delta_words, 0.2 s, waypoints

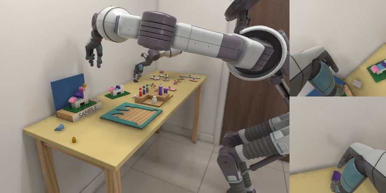R -76 412 1636, -34 92 -19, -48 1 88, 28, tips 21 24 153, 22 92 155, 9 54 93. L -293 205 1129, -1 100 0, 77 0 -64, 26, tips 21 -26 153, 22 -90 155, 9 -54 93. Base. Camera 461, 0 34 94, 100 1 0

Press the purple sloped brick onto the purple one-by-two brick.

R right 1 tipaway 0 open 1t500500500i500500500m500500500 L right 1 down 1 tipaway 0t500500500i499500500m500500500 B500500500
